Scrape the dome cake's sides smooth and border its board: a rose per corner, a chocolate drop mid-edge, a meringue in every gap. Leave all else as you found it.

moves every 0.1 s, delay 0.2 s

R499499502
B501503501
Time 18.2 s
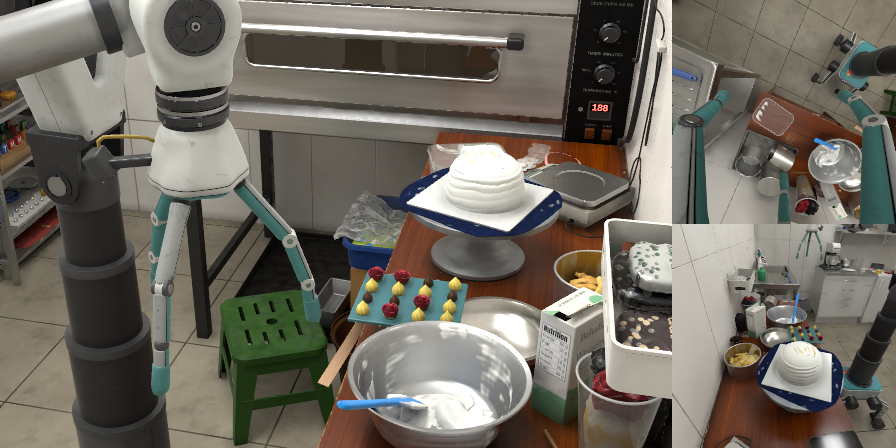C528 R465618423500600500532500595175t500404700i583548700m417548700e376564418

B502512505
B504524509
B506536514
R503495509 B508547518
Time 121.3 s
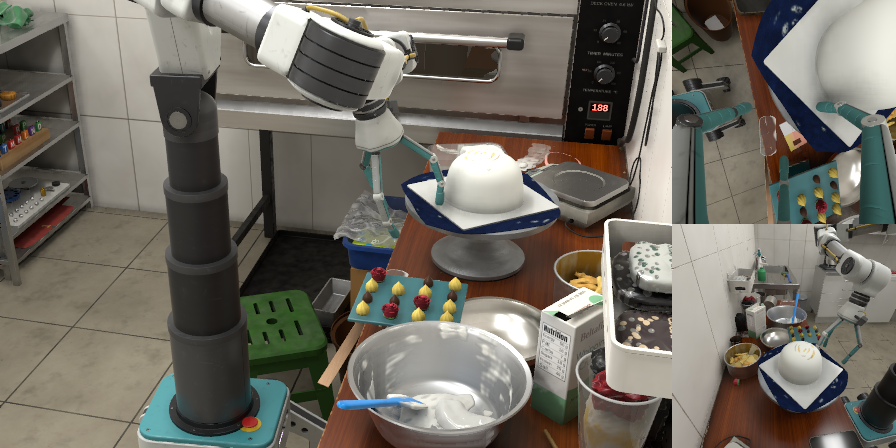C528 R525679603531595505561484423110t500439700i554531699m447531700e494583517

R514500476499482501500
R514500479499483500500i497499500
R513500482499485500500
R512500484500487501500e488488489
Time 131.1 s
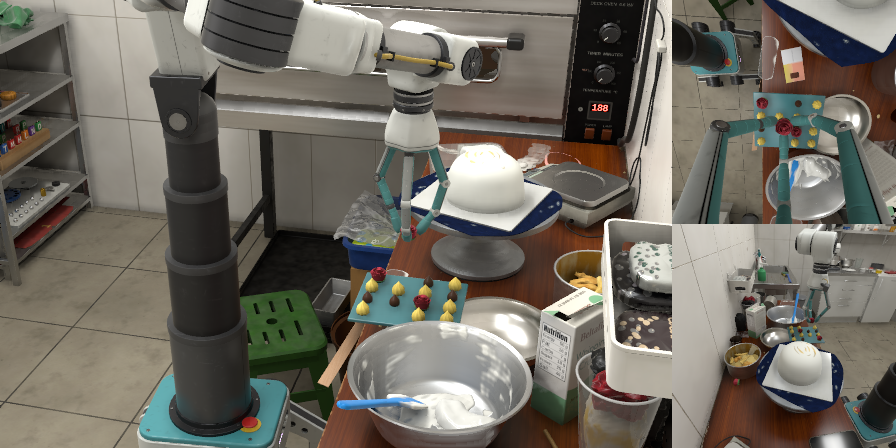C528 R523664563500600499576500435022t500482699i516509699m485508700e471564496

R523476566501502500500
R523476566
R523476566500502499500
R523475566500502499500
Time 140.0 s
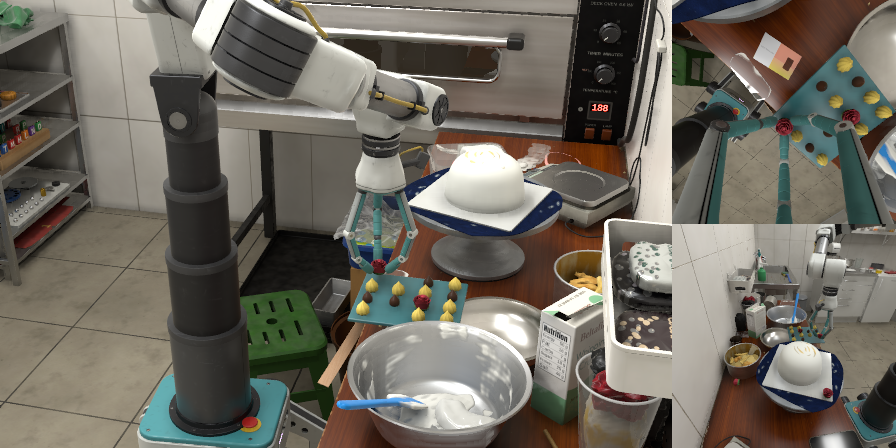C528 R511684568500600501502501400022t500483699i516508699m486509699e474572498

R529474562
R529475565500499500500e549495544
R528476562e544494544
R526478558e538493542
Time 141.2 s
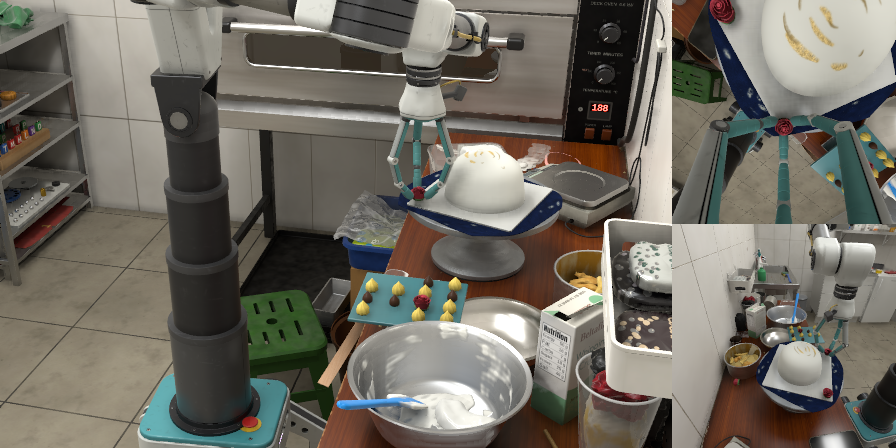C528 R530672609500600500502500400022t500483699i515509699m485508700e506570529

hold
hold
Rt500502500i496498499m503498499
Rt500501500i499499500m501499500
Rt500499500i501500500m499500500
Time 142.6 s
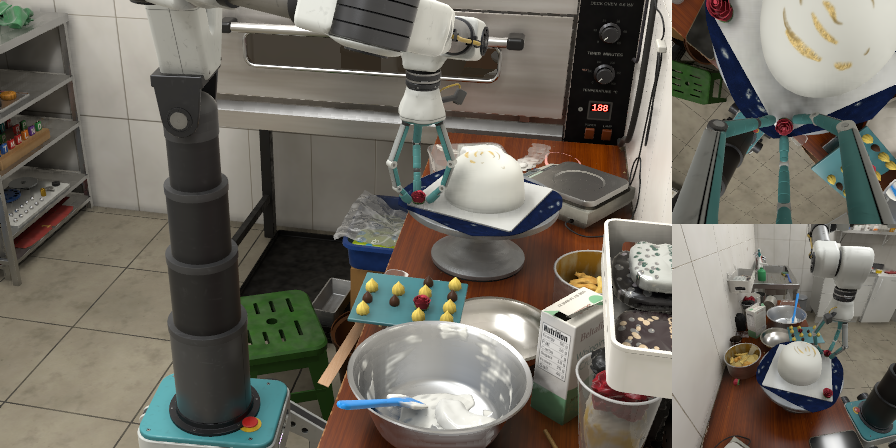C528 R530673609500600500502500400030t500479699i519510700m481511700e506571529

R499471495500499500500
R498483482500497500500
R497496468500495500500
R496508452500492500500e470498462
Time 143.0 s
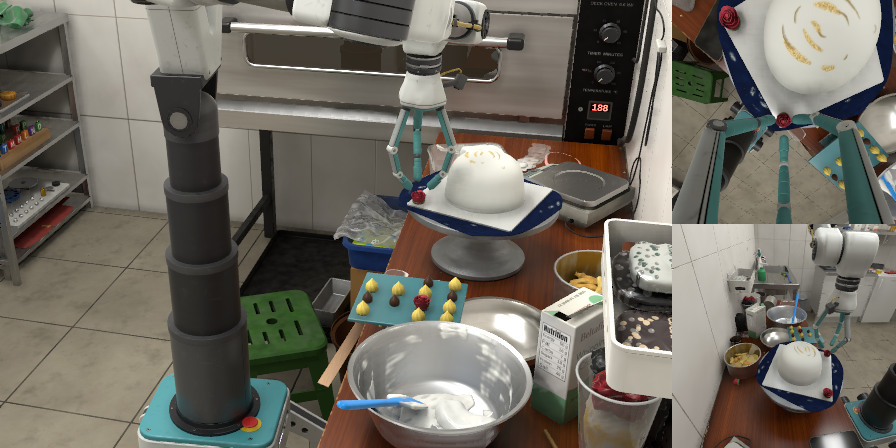C528 R530665608500600500503500400030t500479699i519510700m481511700e505566527

R495514441500491500500
R495517435500490500500
R495518434500490500500
R495518433499490500500
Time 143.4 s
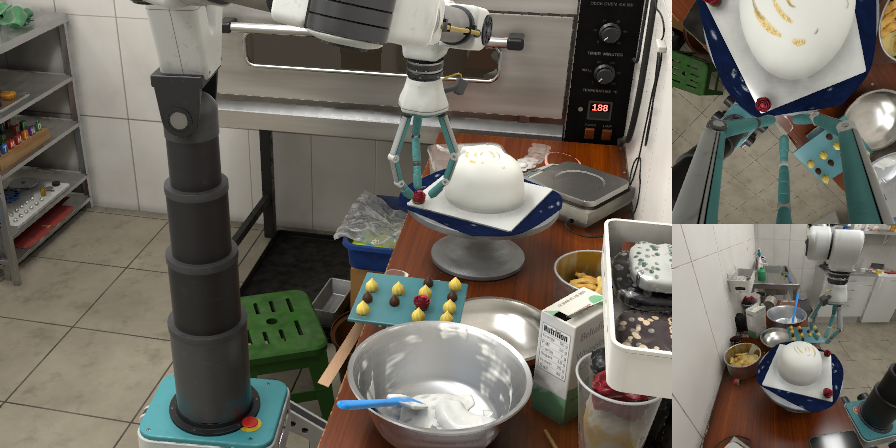C528 R530665595500600500510500401030t500479699i519510700m481511700e497565517

R495518433499489500500
R495517434499489500500
R495517435499490500500e456503472
R495515441500491500500e462501478
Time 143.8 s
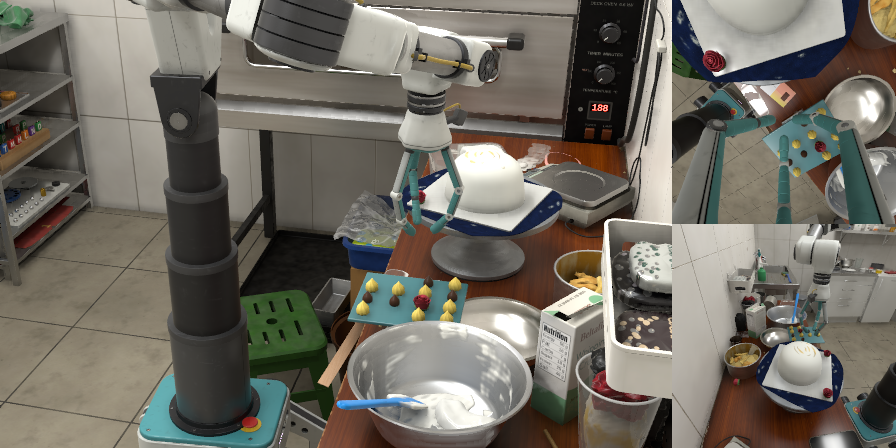C528 R529672572500600500522500402030t500479699i519510700m481511700e483567503

R496514449500492500500
R497515463500494500500
R498516476
R498513488499498500500
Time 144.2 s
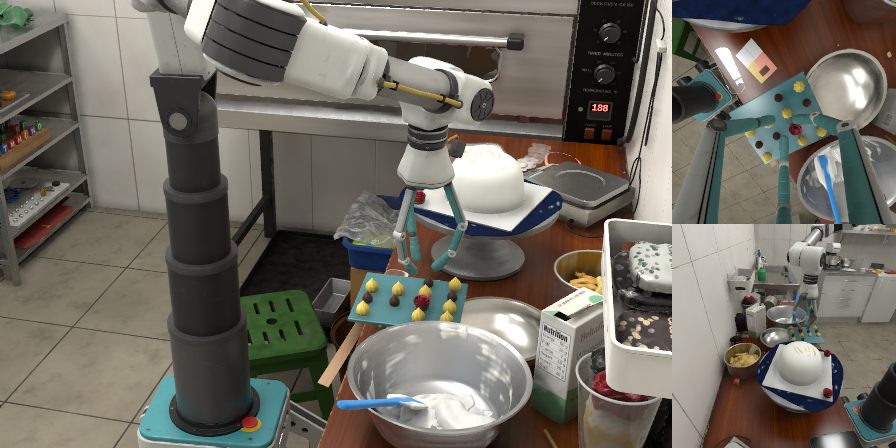C528 R527677552500600501532501405030t500479699i519510700m481511700e470568495

hold
hold
hold
hold
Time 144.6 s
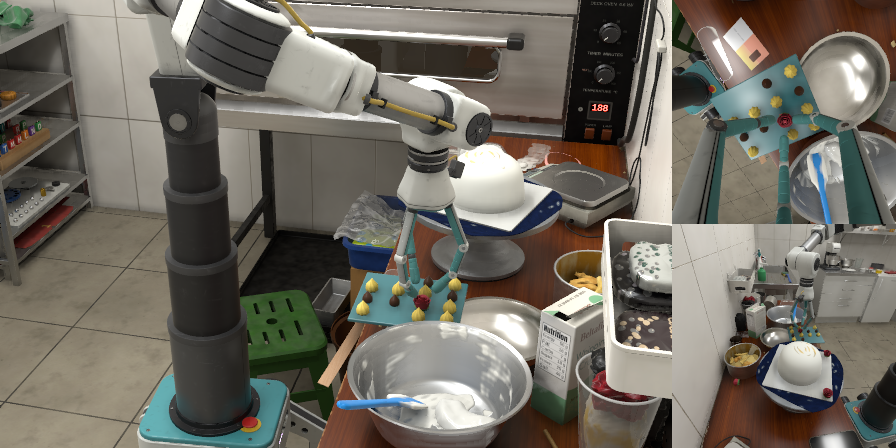C528 R527682545500600500536500407030t500479699i519510700m481511700e467569494

R500504501t500498500i501501500m498501500
R500509501
R500514501
R499515501
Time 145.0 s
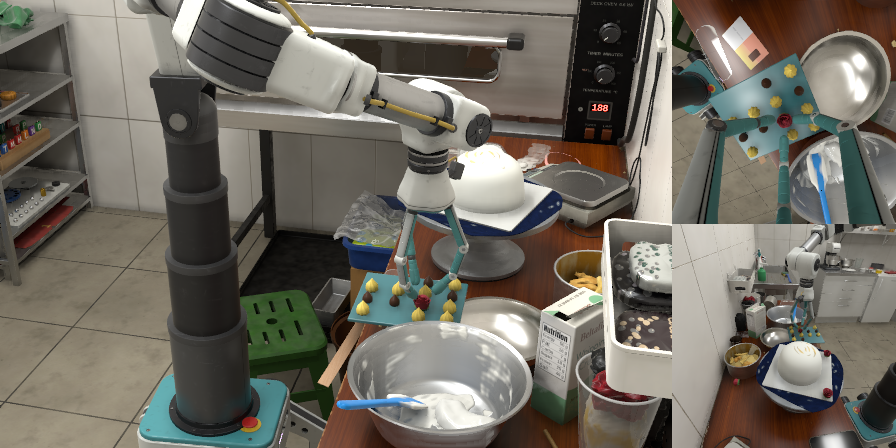C528 R527683545500600500536500407032t500477699i519511700m480511700e467569494

R499513502
R499509501
hold
hold
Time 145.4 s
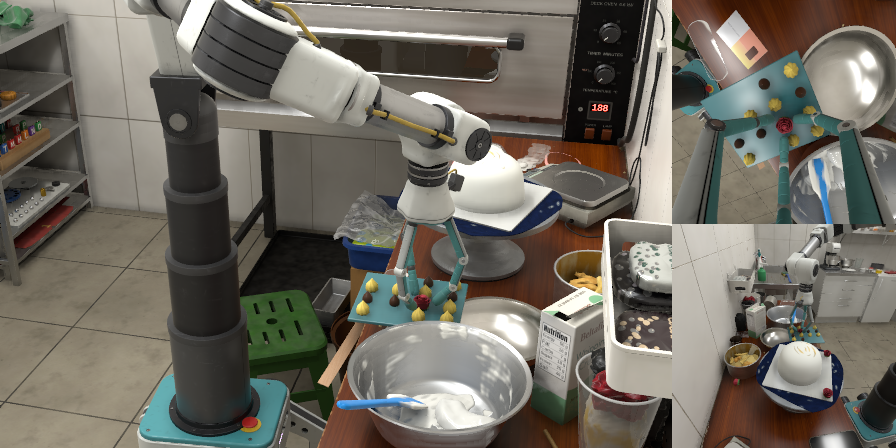C528 R527688545500600500536500407034t500477699i520511700m480512700e468572495

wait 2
Rt500505500i495497500m505497500
hold
Rt500505500i495497500m505497500
Rt500505500i495497500m505497500
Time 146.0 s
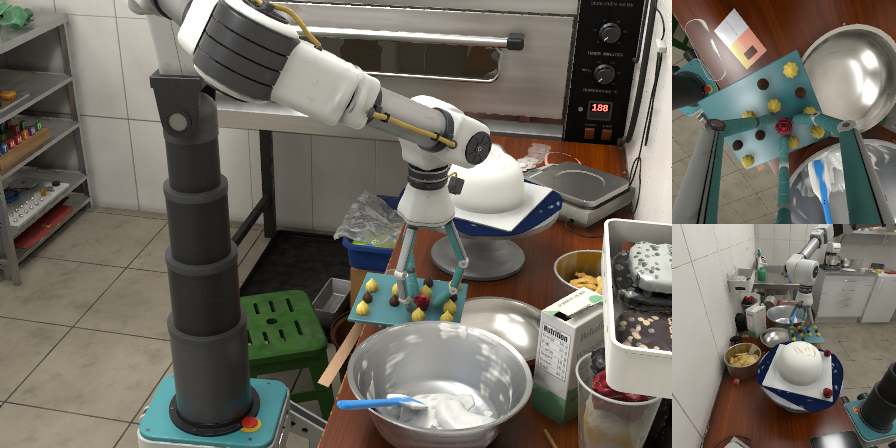C528 R527689545500600500536500407032t500478699i519511700m480511700e469572495

Rt500501500i498499499m501499499
Rt500503499i494497498m505497498
hold
Ri495497498
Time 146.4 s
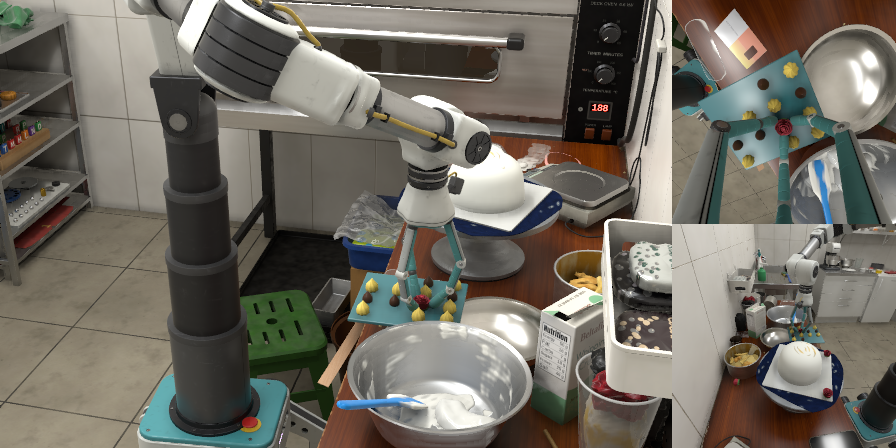C528 R527689545500600500536500407023t500482700i515509700m484509700e469572495

R499498502
R499497502
R499489502500500499500
R499478502
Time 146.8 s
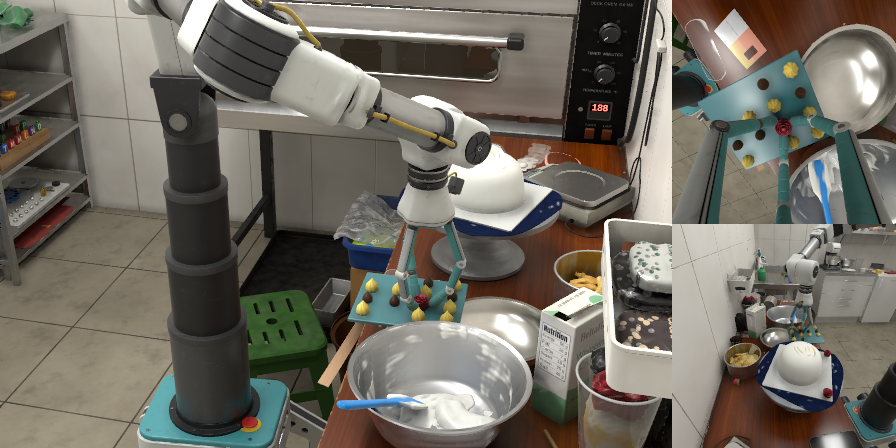C528 R527689545500600500536500407022t500482699i514508700m484509700e469572495

R502463505
R507448511
R516443521e510478504
R525444533e524479512
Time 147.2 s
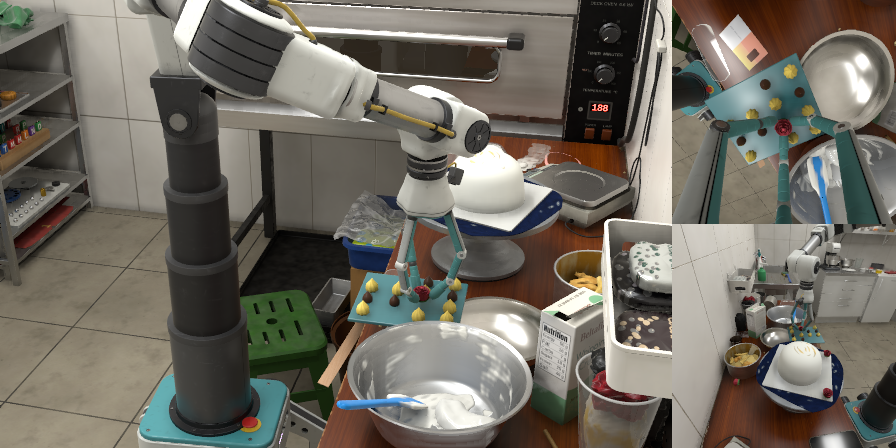C528 R527683546501600500536500407022t500482699i514508700m484509700e467570494

R533453543500499501500
R539463550
R541470553
R543474555500499500500
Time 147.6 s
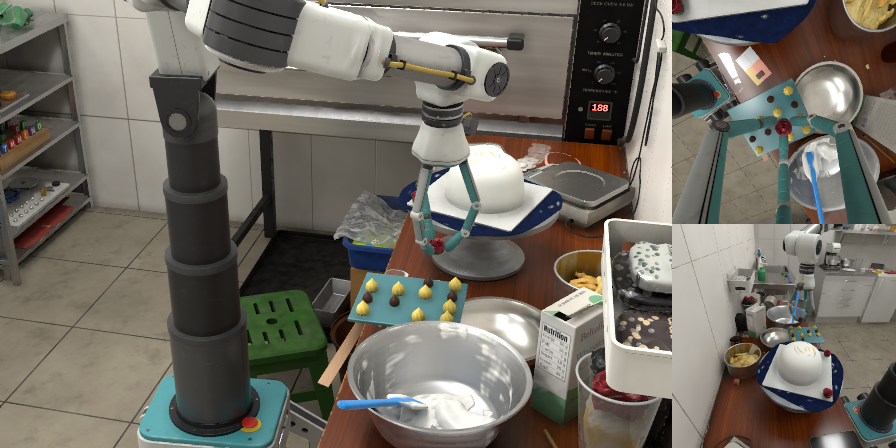C528 R534666554501600500536500407022t500482699i514508700m484509700e473563497

R543475555
R543476556500498499500i497497499e545491543
R543475556
R543475556
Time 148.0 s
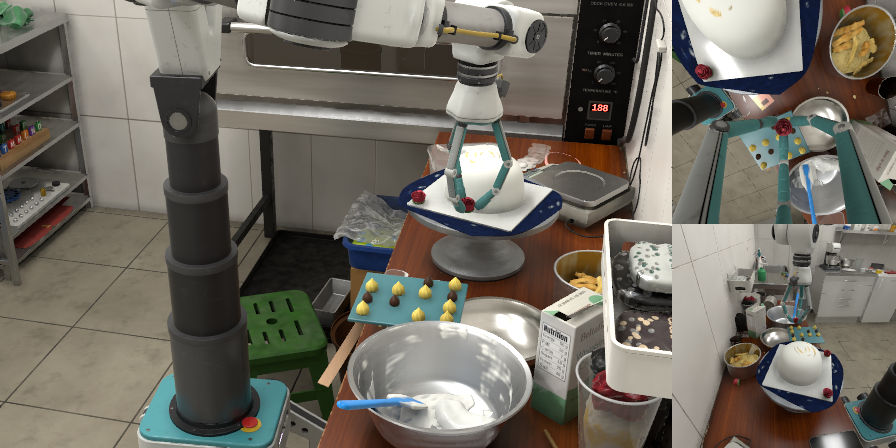C528 R548657572500600500537500407022t500482699i514508700m484509700e490561509

R543475556500499499500
R542477556
R543481556
R543488557500499499500
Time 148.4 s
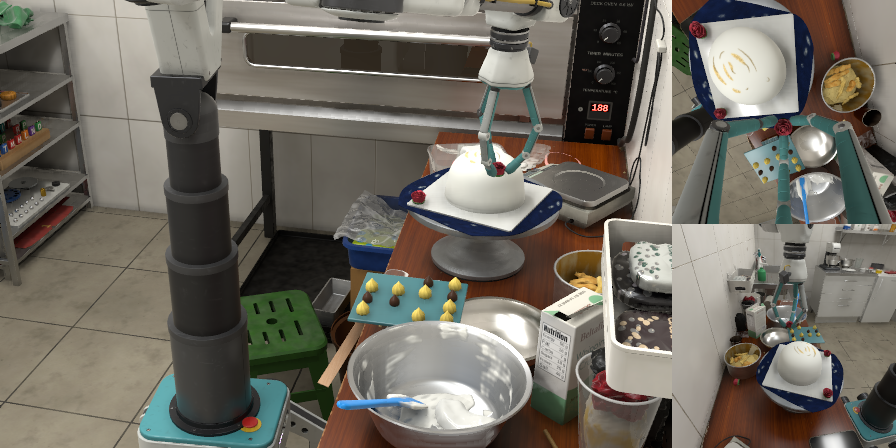C528 R563649590500600500538500408022t500482700i515508700m485509700e504558526

R543501556
R540517553500499499500
R534535544
R525550533500499499500
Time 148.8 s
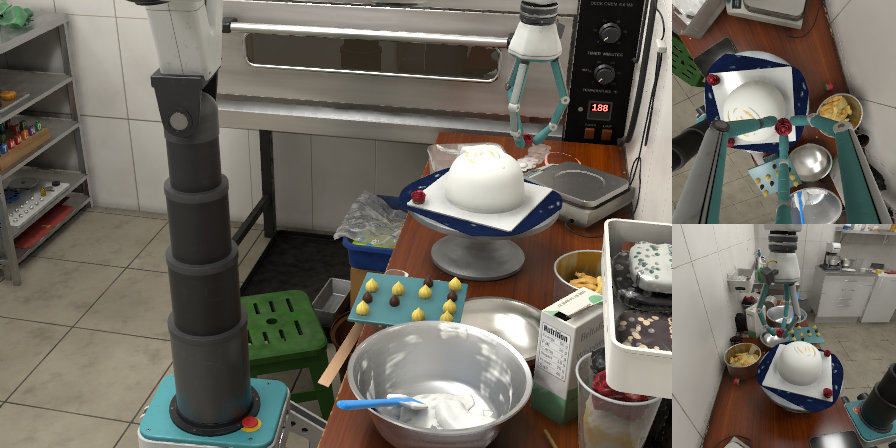C528 R577645608500600500539500408022t500482700i515508700m485509700e515559546

R516555521
R508554512
R503544506
R501533503500500499500
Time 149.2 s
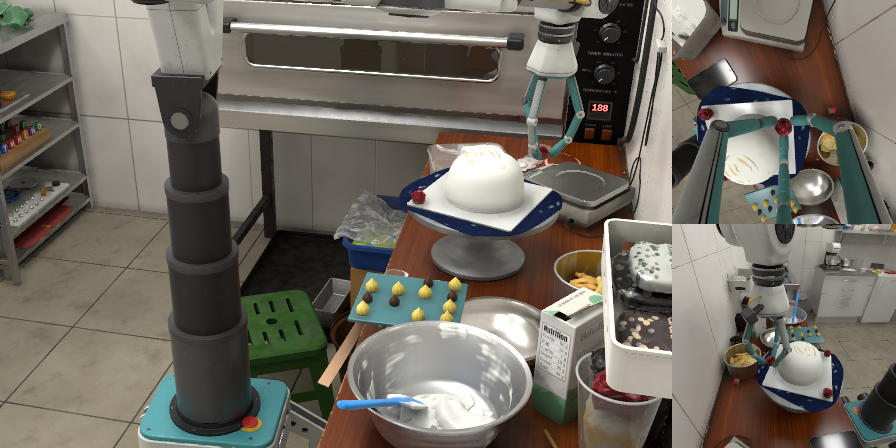C528 R587659621499600500540500408022t500482700i515508700m485509700e520569564

R500521502
R499511501
hold
hold
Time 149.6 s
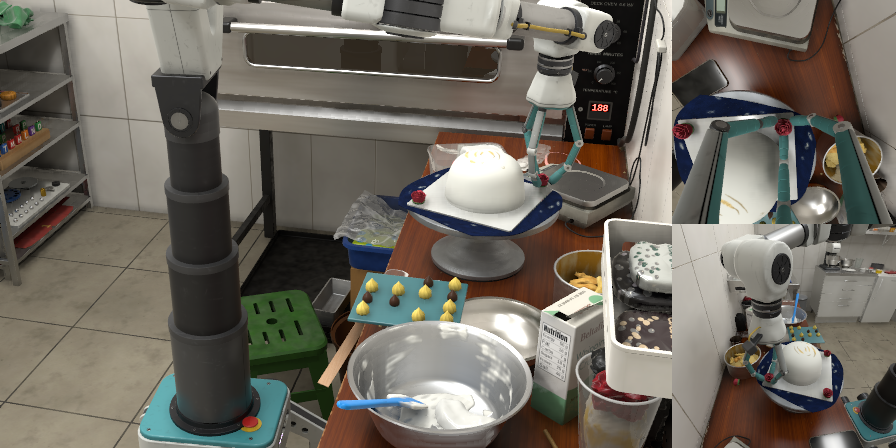C528 R588672622500600500540500408022t500482700i515508700m485509700e520576569

hold
Ri497498499m504499499
Rt500501500i499499500m501500500
Rt500499500i501500500m499500500
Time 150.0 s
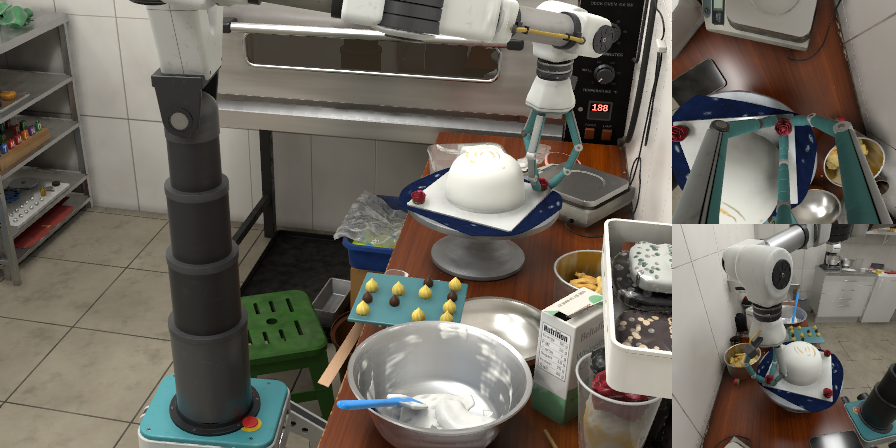C528 R588673622500600500540500408022t500482700i515508700m485509700e520577569

Rt500498500i501501500m498500500
Rt500498500i502501500m498501500
Rt500497500i502501500m498501500
Rt500495500i505503500m496503500
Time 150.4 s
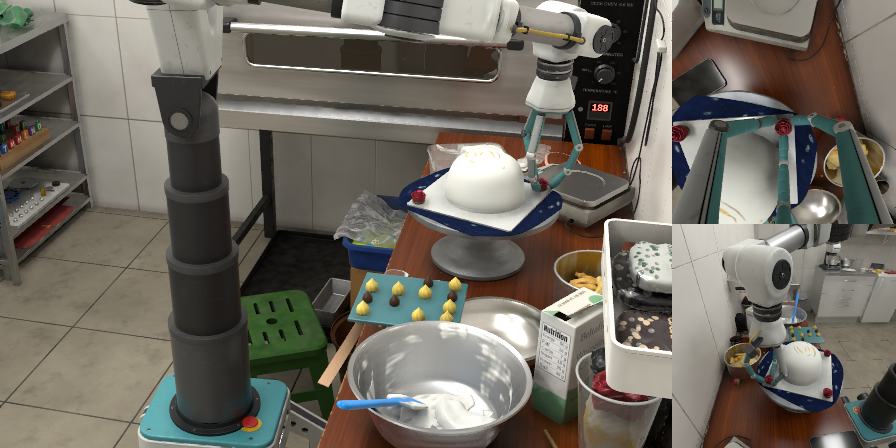C528 R588673622500600500540500408025t500480700i516509700m483509700e519577569

Rt500496500
Rt500498500
hold
R499497501
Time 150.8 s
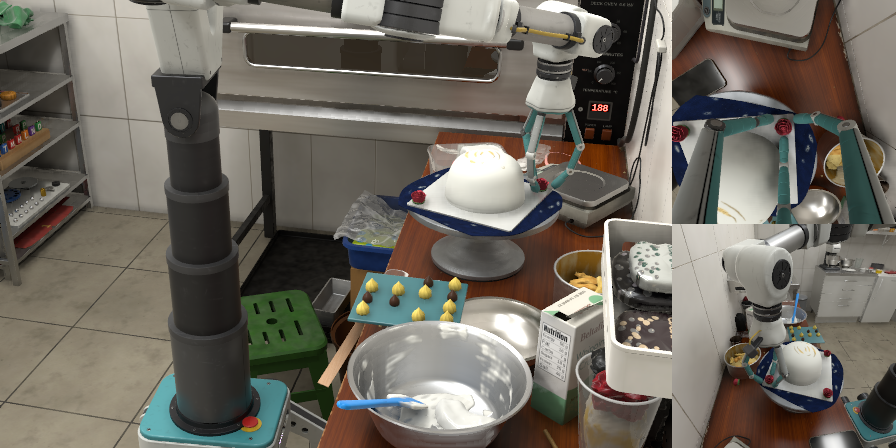C528 R588673622500600500540500408035t500475700i521511700m479512700e520577569

R499487501
R499474501
R500463499499502499500
R503460495499505499500
R511470486497511496500
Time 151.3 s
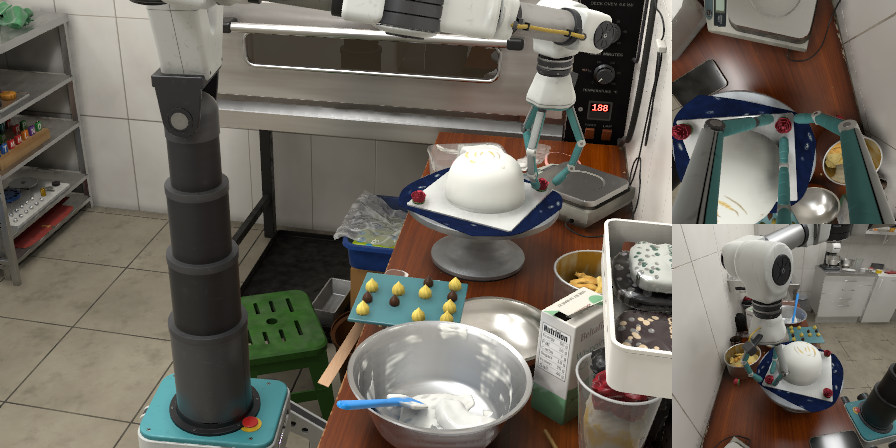C528 R589670622500600500540500408036t500475700i521512700m479512700e520575568

R519483477496518494500
R525496469495524492500
R529503465495527490500
R530507463496528489500
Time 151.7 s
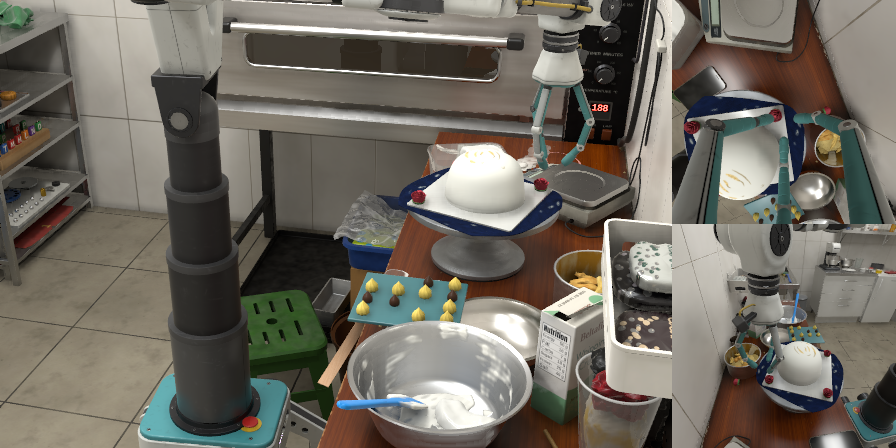C528 R592660618504600497531496405036t500475700i521512700m479512700e520569566

R531508463496528488500
R530508463497528487500
R529507466497527487500
R525506470498523488500
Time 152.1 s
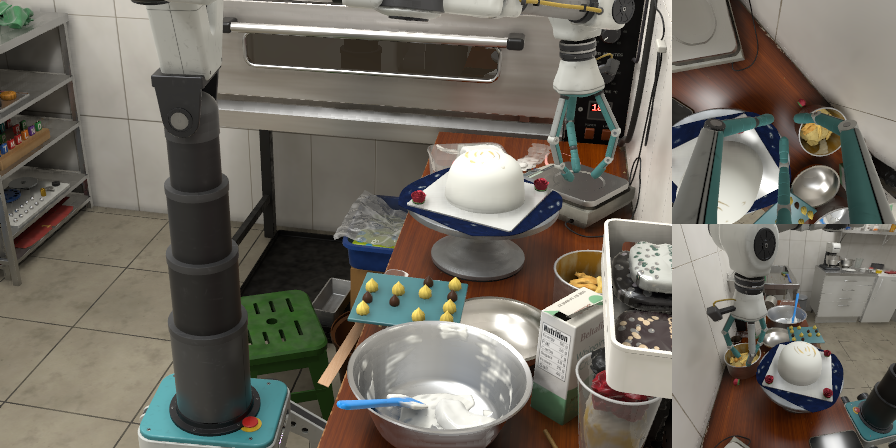C528 R603661605513599490499490400036t500475700i521512700m479512700e520569565

R520504477499518491500
R512502485499511494500
hold
hold
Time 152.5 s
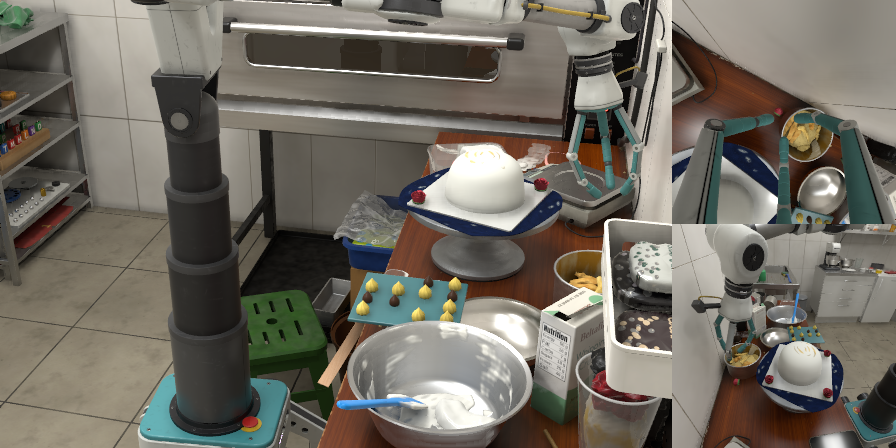C528 R612664594522596483470490405036t500475700i521512700m479512700e520571566

hold
hold
R499501501
R499506501e500508503
R498514502e500517502
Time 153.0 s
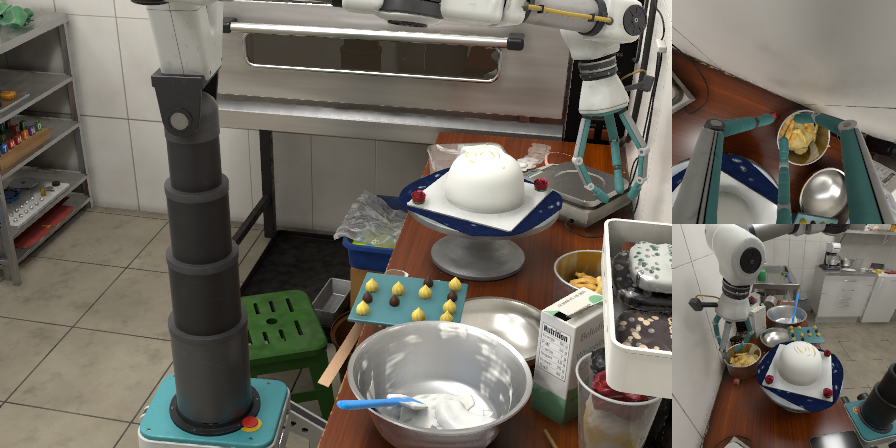C528 R614664592524595482466491407036t500475700i521512700m479512700e520571566

R498523502e500527501
R498530502e500535501
R499535501e500538502
R499534501e501538501
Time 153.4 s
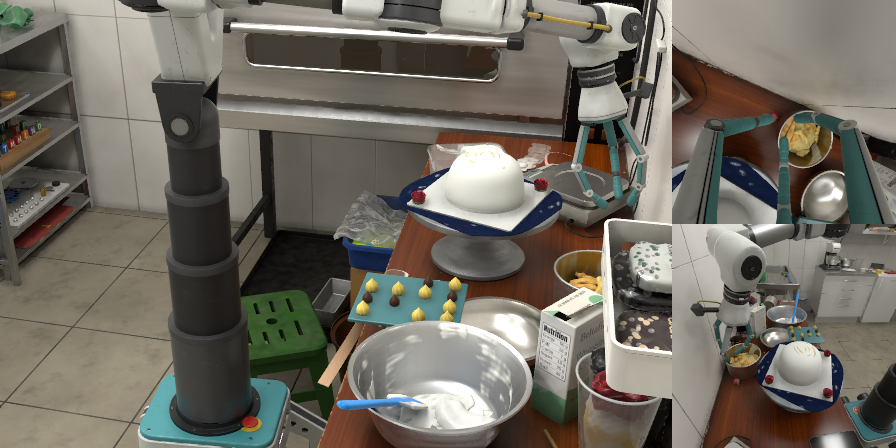C528 R614668592524595482466491406036t500475700i521512700m479512700e520575566

R499532501e501536501
R498529501e501534499
R498527501e501532499
R499525501e501530499
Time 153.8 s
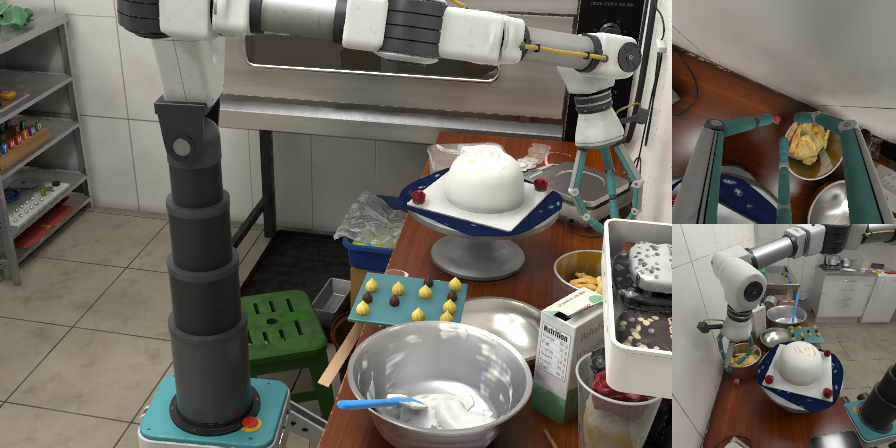C528 R614680593524595482466491406036t500475700i521512700m479512700e520586566

R499524501e502529498
R499521501e502528496
R499514501e502522496
Re501515498
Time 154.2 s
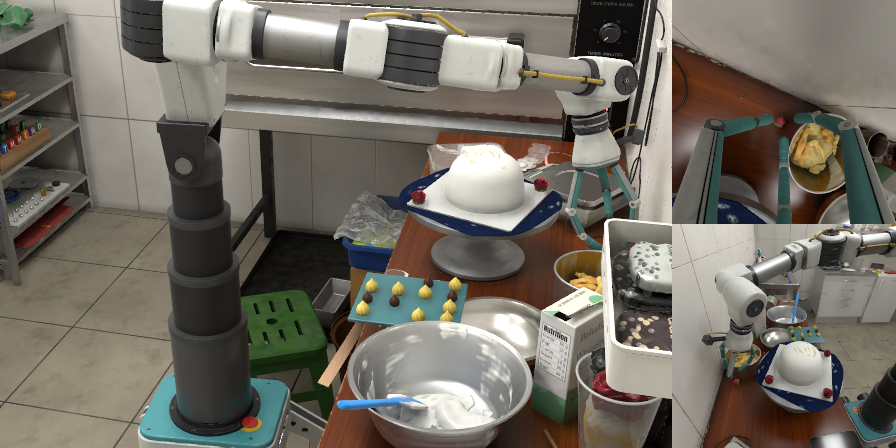C528 R614689593524595482466491406036t500475700i521512700m479512700e520596565

hold
hold
hold
hold
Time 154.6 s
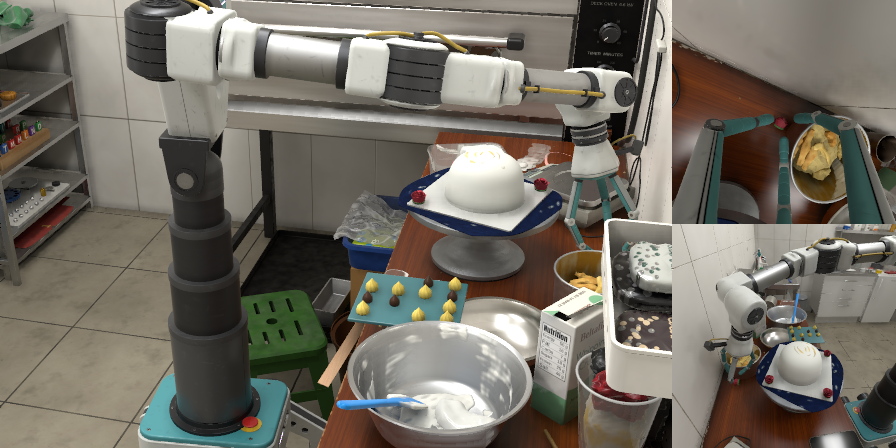C528 R614693592524595482466491407036t500475700i521512700m479512700e521601563

hold
R499505502498501500500t500499500i501501500m499500500
R500510503497501500500m499501500
R500517503
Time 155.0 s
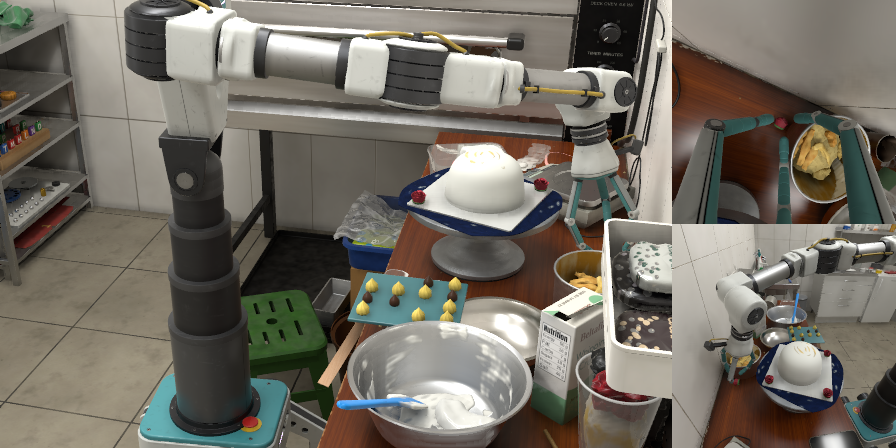C528 R614693592524595482466491406036t500475700i521512700m479512700e521601563

R500520502498500500500
R499520501
R498518501
R498516501
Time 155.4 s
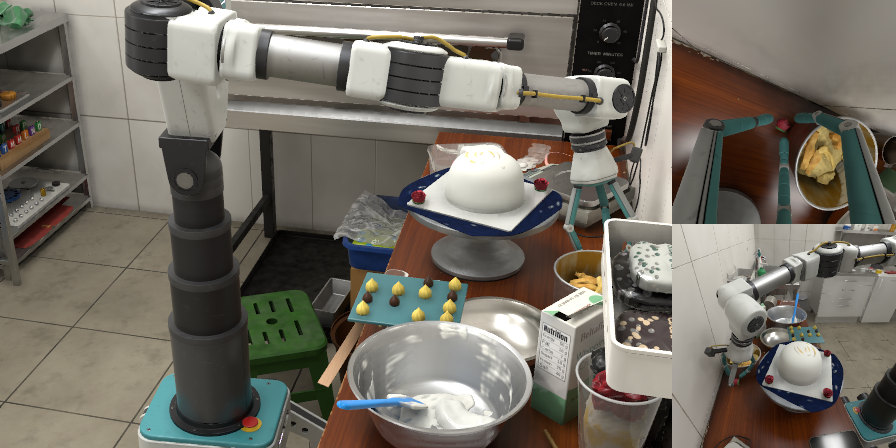C528 R615698593523595479465488407038t500474700i522513700m478513700e521604567

R498513501
R499510501
R499507501
hold
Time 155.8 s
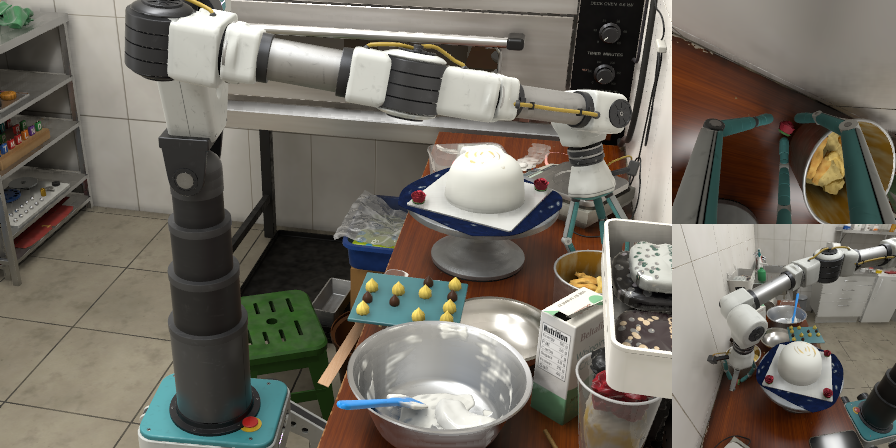C528 R615704593523595479465488407038t500474700i522513700m478513700e521608570

hold
hold
hold
hold
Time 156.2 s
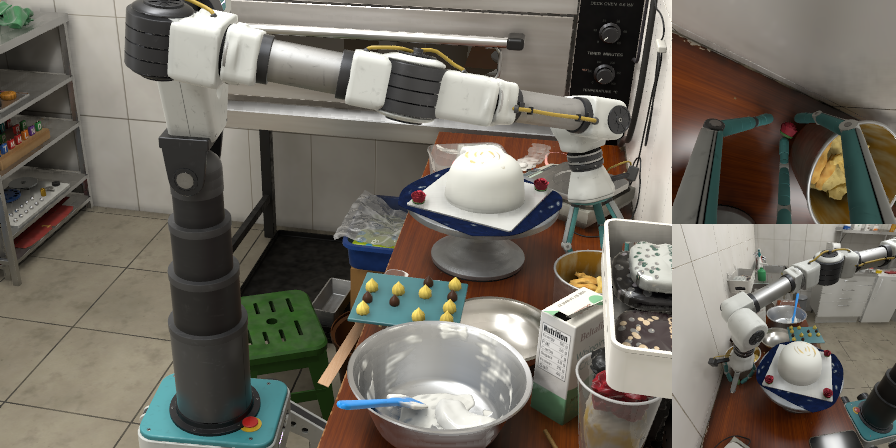C528 R615706593523595479465488407038t500474700i522513700m478513700e521609570

Rt500503500i496498500m503498500
Rt500506500i494497500m505497500
hold
Rt500506500i494497500m505497500
Rt500506500i495497500m505497500
Rt500506500i499499500m501499500
Rt500506500i499500499
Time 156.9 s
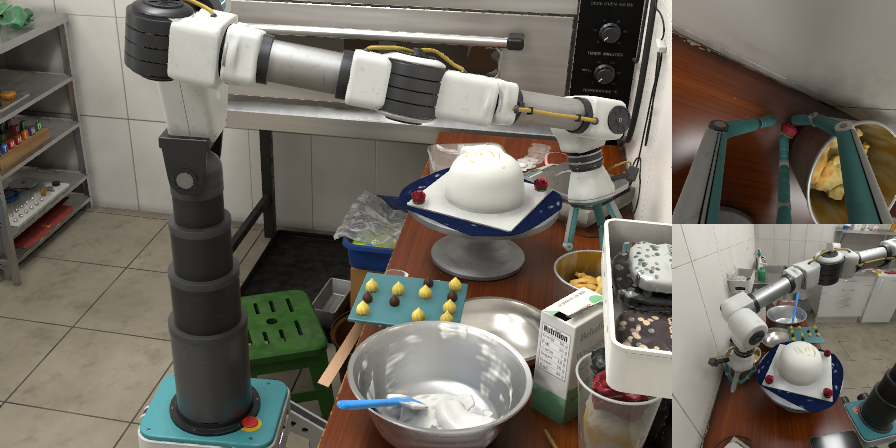C528 R615706593523595479465488407026t500481700i517510700m483510700e521609570

Rt500506500
Rt500506500m501500499
Rt500506500
Rt500506500
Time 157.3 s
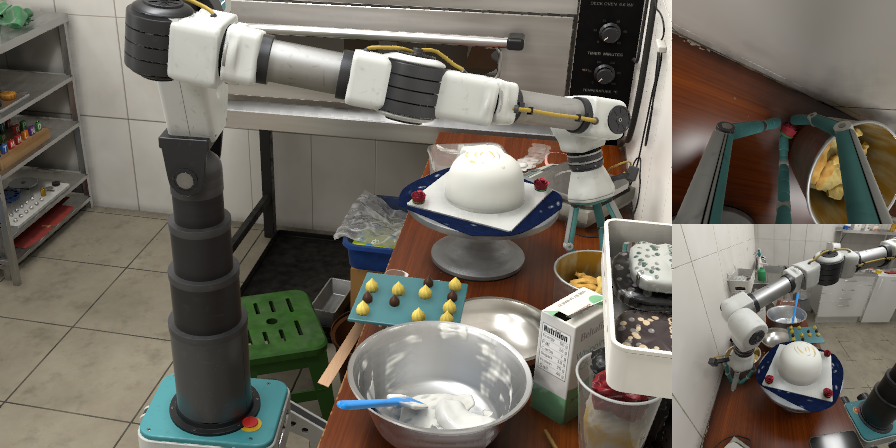C528 R615706593523595479465488407020t500489700i516509700m483510700e521609570

Rt500502498i495497498m506497498
Rt500501499i493496498m507496498
Rt500501499i492496498m508496498
Rt500503500i493498499
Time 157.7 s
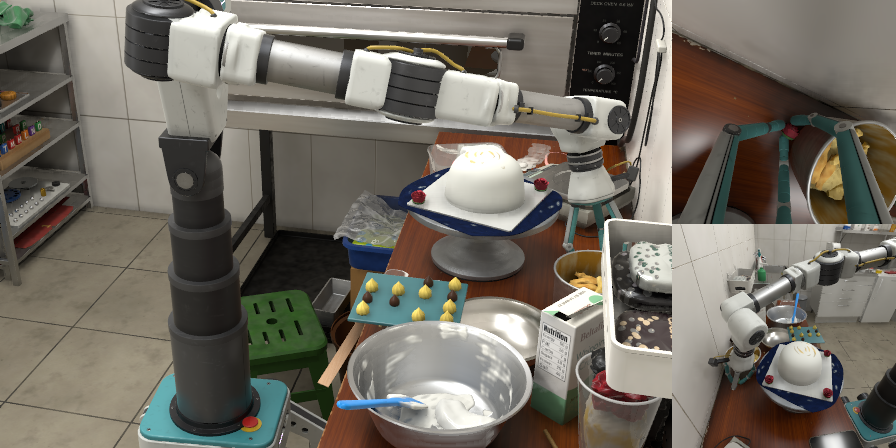C528 R615706593523595479465488407015t500495700i516509700m483510700e521609570

Rt500503499i494499499m507499499
hold
Ri493499498
hold
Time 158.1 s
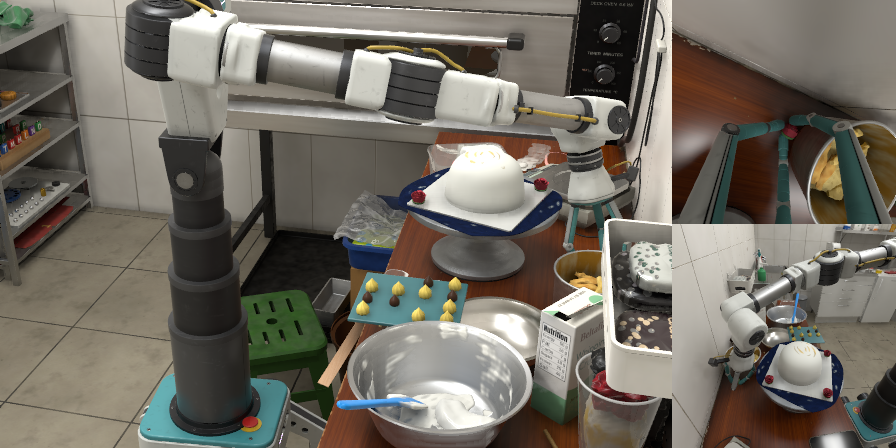C528 R615706593523595479465488407014t500495699i515507700m484508700e521609570

hold
hold
R498499500
hold
hold
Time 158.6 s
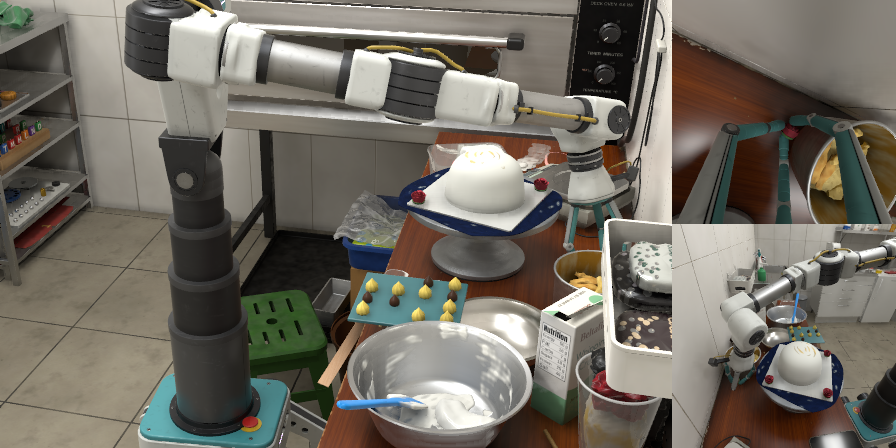C528 R615706593523595479465488407014t500495699i515508700m484509700e521609570

hold
hold
R499498502
R499496503
R499493503t500501500
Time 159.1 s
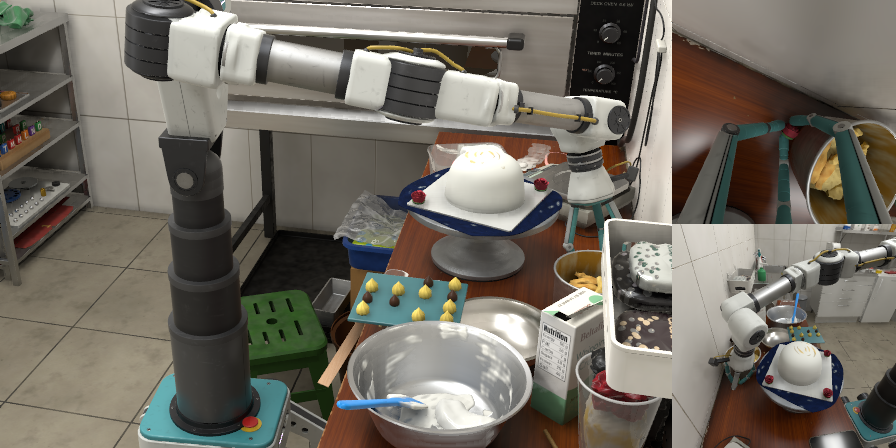C528 R614706593523595479465488407014t500495699i515508700m484509700e521609570

R499488503
R499482502
R499476502m508498498
R499471501
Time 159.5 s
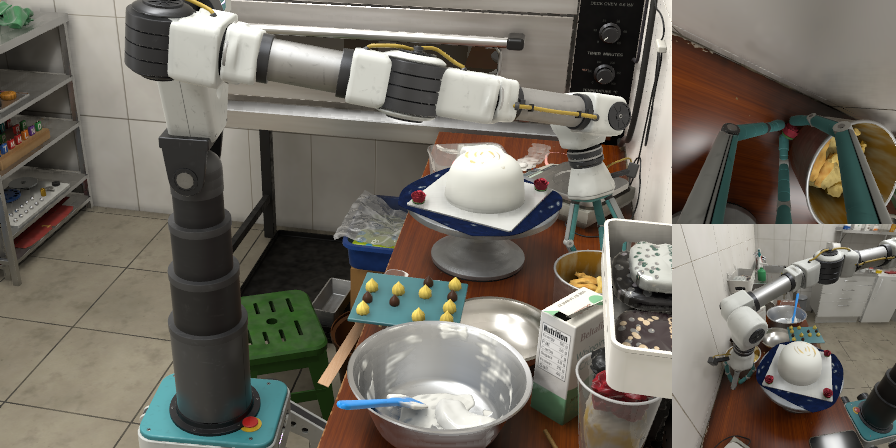C528 R615704593524595479465488407014t500495699i515508700m484509700e521608570

R499468501
R498471500
R498476501
R498485501
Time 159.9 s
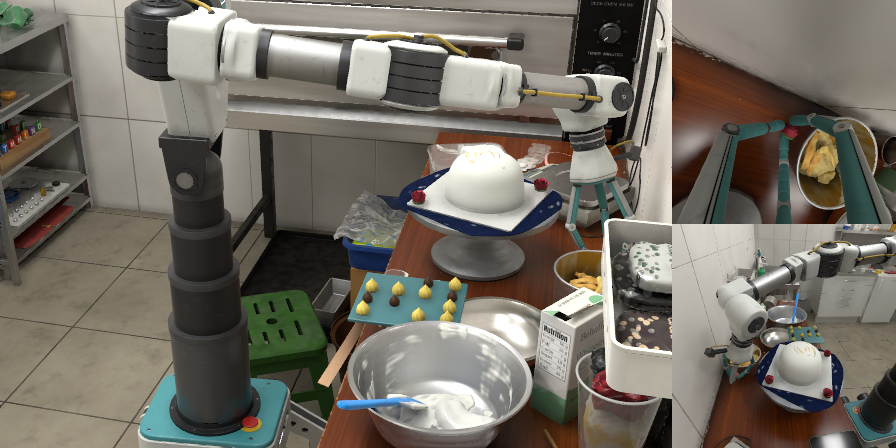C528 R615695593524595479465488407014t500495699i515508700m484509700e521603568

hold
R499496501t500501500
hold
hold
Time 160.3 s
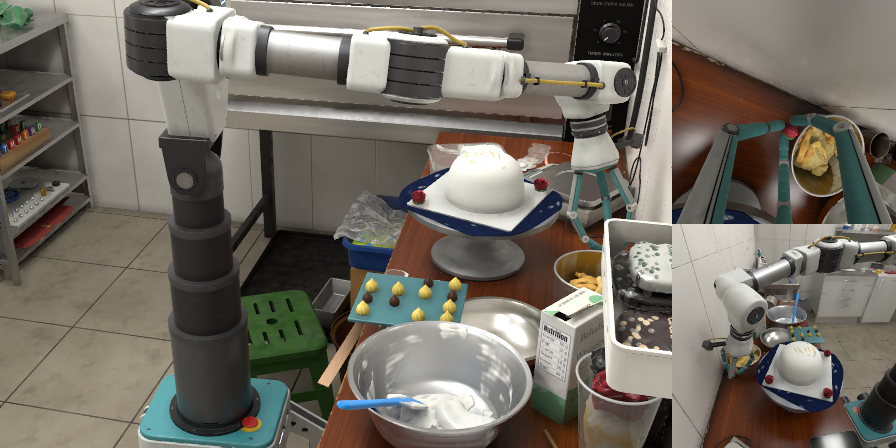C528 R615690594524595479465488407014t500495699i515508700m484509700e521600566

R499498501
R499493501e500497504
R499484501e499489505
R499474501e498481506
R498467501e498475506
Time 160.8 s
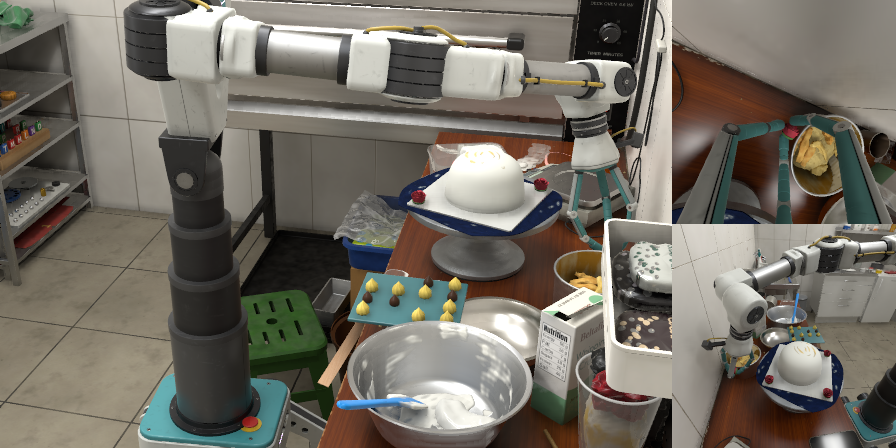C528 R615690593523595479465488407014t500495700i515508700m484509700e521600566

R498465501e498473505
R499466501e498473505
R499470501e499475506
R498478501e499480507
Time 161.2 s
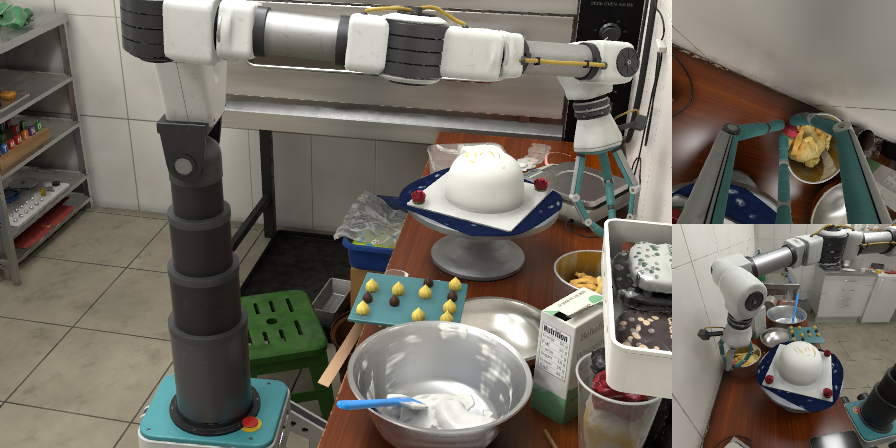C528 R615680593524595479465488407014t500495700i515508700m484509700e521591567

R498488501
hold
hold
hold
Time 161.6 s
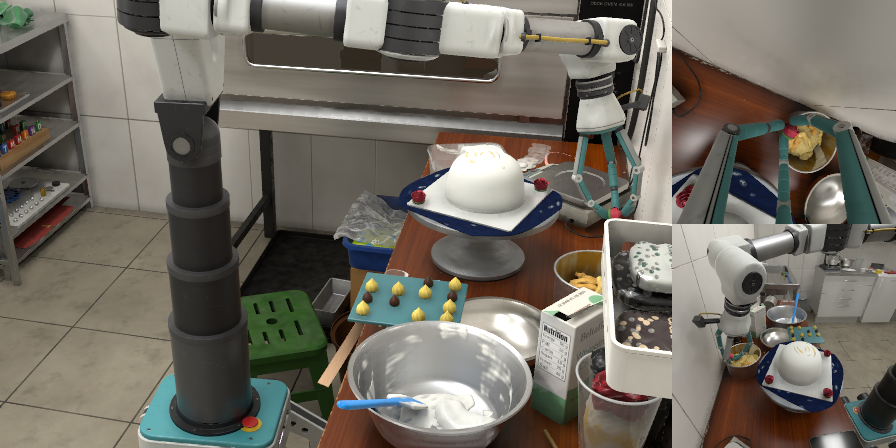C528 R615673594523595479465488407014t500495700i515508700m484509700e520584568

hold
hold
R497484500
R493471499500499500500
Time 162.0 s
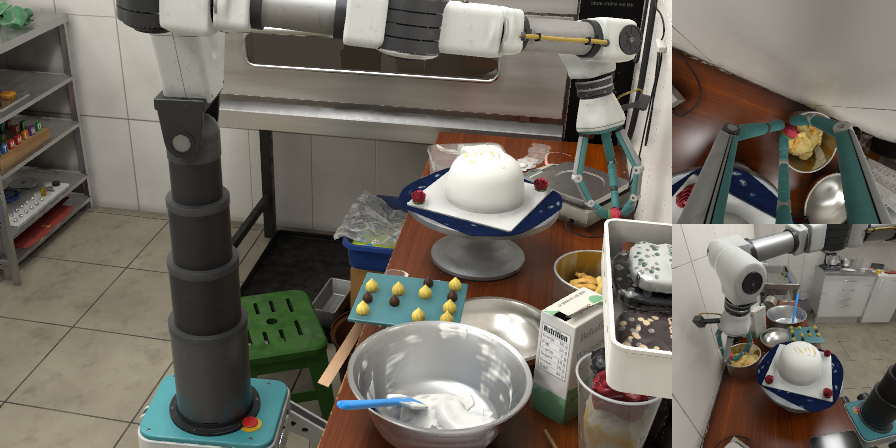C528 R615673593523595479465488407014t500495700i515508700m484509700e520584568

R484459494500496501500
R472459487500490503500
R458469478501483504500
R447481471502477505500
